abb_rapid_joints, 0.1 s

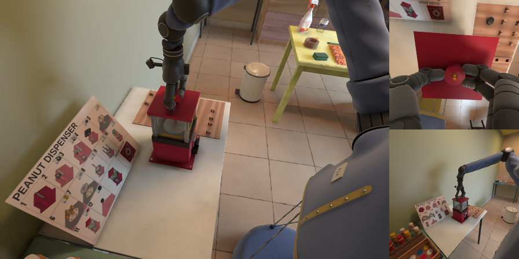R joints 140 19 -126 104 -63 41 -116, 718 -57 280, 0 -1 -100, 28 -96 1, 33, tips 0 -30 158, 15 25 160, -15 26 160. Torso joints 498. Base. Camera 402 451 788, 28 -61 -74, -89 -46 5
MoveAbsJ [140.2,18.7,-125.8,104.2,-63.2,41.4,-116.4], vmax, fine, tool0;
g_MoveTo 33.1;
Set_thumb [0.0,-30.0,158.2];
Set_index [15.2,25.4,159.7];
Set_middle [-15.2,25.9,160.0];
Set_torso [498.0];
Set_base [0.0,0.0,0.0];

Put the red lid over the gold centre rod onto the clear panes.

MoveAbsJ [140.0,18.7,-125.8,104.2,-63.2,41.2,-116.3], vmax, fine, tool0;
g_MoveTo 18.5;
Set_thumb [0.0,-19.1,153.8];
Set_index [15.2,15.8,155.5];
Set_middle [-15.2,15.3,155.6];
